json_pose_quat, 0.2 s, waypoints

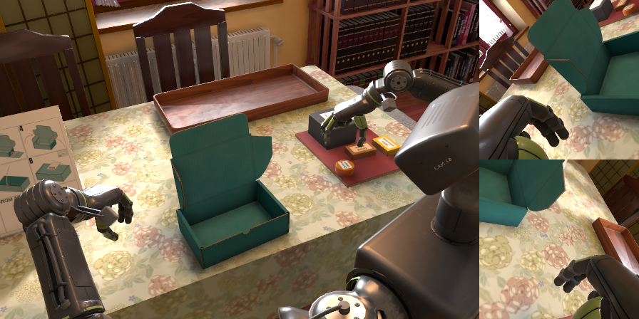R 451 -291 890, 3 1 -100, 80 60 3, 70, tips 15 4 124, 24 90 126, 7 89 125, -10 40 66, -21 39 59. L 524 340 928, 9 -15 -99, -54 83 -17, 28, tips 15 -26 124, 24 -69 125, 6 -68 125, -10 -40 66, -21 -39 59. Base. Camera -143 529 1544, 64 -50 -58, -63 -77 -5
{"right": {"position": [0.451, -0.291, 0.890], "rotation": [0.011, 0.448, 0.894, 0.009], "gripper": 0.070, "thumb": [0.015, 0.004, 0.124], "index": [0.024, 0.090, 0.126], "middle": [0.007, 0.089, 0.125], "ring": [-0.010, 0.040, 0.066], "little": [-0.021, 0.039, 0.059]}, "left": {"position": [0.524, 0.340, 0.928], "rotation": [0.021, -0.284, 0.955, -0.083], "gripper": 0.028, "thumb": [0.015, -0.026, 0.124], "index": [0.024, -0.069, 0.125], "middle": [0.006, -0.068, 0.125], "ring": [-0.010, -0.040, 0.066], "little": [-0.021, -0.039, 0.059]}, "base": [0.000, 0.000, 0.000]}

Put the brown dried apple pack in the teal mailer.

{"right": {"position": [0.457, -0.318, 0.889], "rotation": [0.022, 0.518, 0.855, 0.016], "gripper": 0.071, "middle": [0.007, 0.090, 0.125], "ring": [-0.010, 0.041, 0.067]}, "left": {"position": [0.525, 0.340, 0.927], "index": [0.024, -0.068, 0.125], "little": [-0.021, -0.040, 0.059]}}
